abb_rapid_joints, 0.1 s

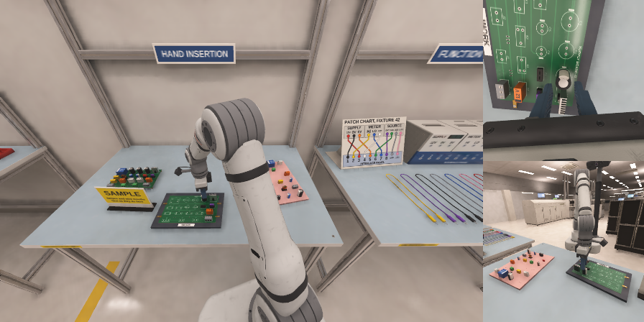R joints -16 27 107 0 45 111, 549 140 69, 1 0 -100, 100 -9 1, 32. Torso joints 474. Base. Head -17 38. Camera 6 125 658, 75 -24 -61, -30 -95 0
MoveAbsJ [-16.0,27.1,107.1,0.0,45.5,111.4], vmax, fine, tool0;
g_MoveTo 32.2;
Set_torso [473.7];
Set_base [0.0,0.0,0.0];
Set_head [-17.4,37.8];

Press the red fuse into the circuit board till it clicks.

MoveAbsJ [-11.2,23.9,109.5,0.0,46.3,106.7], vmax, fine, tool0;
g_MoveTo 20.2;
